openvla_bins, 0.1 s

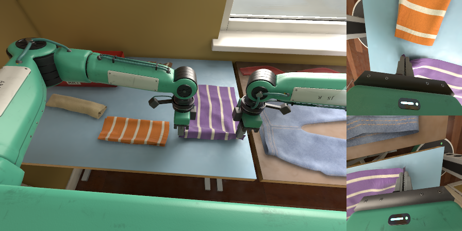R 241 66 609, -1 72 70, -8 70 -71, 2. L 28 58 614, -2 72 69, 7 -69 72, 2. Base. Head 4 54. Camera 574, 0 -58 -81

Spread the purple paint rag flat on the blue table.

127 133 126 128 128 128 7 128 133 126 128 128 128 6 128 128 128 128 128
